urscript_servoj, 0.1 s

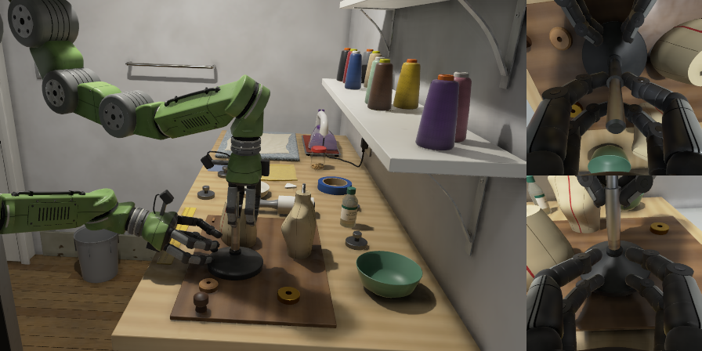R joints -46 -55 66 63 83 62 -9, 465 -85 957, 94 -16 -29, -17 -99 0, 25, tips 18 -21 146, 18 21 147, -18 22 147, -18 -21 147. L joints -33 25 41 42 53 -139 -19, 532 -100 1025, 0 0 -100, 27 96 0, 12, tips 19 14 146, 18 -14 146, -18 -5 142, -18 5 142. Torso joints 816. Base. Camera 460 -918 1410, 13 94 -33, 99 -12 4
servoj([-0.8027, -0.9672, 1.1574, 1.1051, 1.4451, 1.0867, -0.1629]) # right
rq_move(203) # right
set_thumb([0.018, -0.021, 0.146]) # right
set_index([0.018, 0.021, 0.147]) # right
set_middle([-0.018, 0.022, 0.147]) # right
set_ring([-0.018, -0.021, 0.147]) # right
servoj([-0.5809, 0.4400, 0.7124, 0.7382, 0.9267, -2.4241, -0.3399]) # left
rq_move(231) # left
set_thumb([0.019, 0.014, 0.146]) # left
set_index([0.018, -0.014, 0.146]) # left
set_middle([-0.018, -0.005, 0.142]) # left
set_ring([-0.018, 0.005, 0.142]) # left
set_torso([0.816])
set_base([0.000, 0.000, 0.0000])

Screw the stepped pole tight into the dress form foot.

servoj([-0.7990, -0.9641, 1.1545, 1.1005, 1.4466, 1.0844, -0.1623]) # right
set_thumb([0.018, -0.020, 0.147]) # right
set_index([0.018, 0.020, 0.146]) # right
set_middle([-0.018, 0.024, 0.147]) # right
set_ring([-0.018, -0.021, 0.146]) # right
servoj([-0.5963, 0.4714, 0.6384, 0.7984, 0.9527, -2.4598, -0.8129]) # left
rq_move(255) # left
set_thumb([0.018, -0.004, 0.137]) # left
set_index([0.019, 0.011, 0.133]) # left
set_middle([-0.018, 0.010, 0.134]) # left
set_ring([-0.018, -0.010, 0.134]) # left
